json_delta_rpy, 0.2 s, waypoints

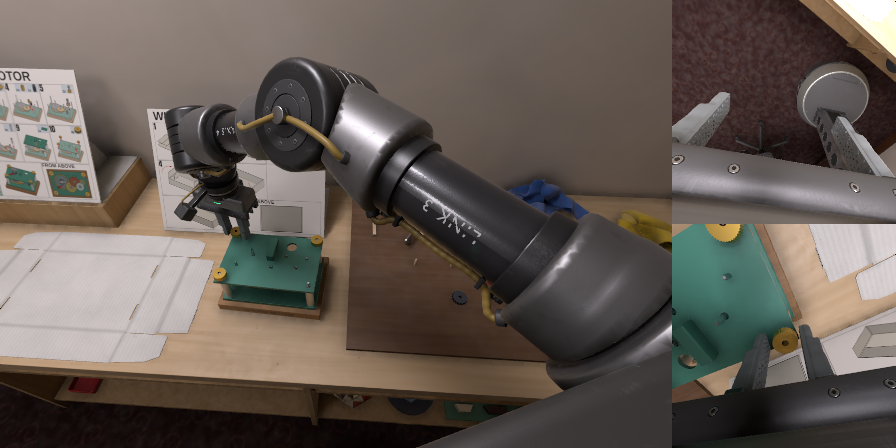R 621 51 118, 0 1 -100, 57 82 0, 33. L 295 459 311, 0 0 -100, 0 -100 0, 110. Base. Head -17 48. Camera 126 -22 648, 64 -19 -75, -29 -96 0

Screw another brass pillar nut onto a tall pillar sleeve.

{"right": {"position": {"x": -0.1, "y": -0.1, "z": 0.0}, "rotation": {"roll": 0.0, "pitch": 0.0, "yaw": -0.1}, "grip": 0.16}, "left": {"position": {"x": -0.2, "y": -0.5, "z": 0.3}}, "head": {"pan": -0.8, "tilt": 0.2}}
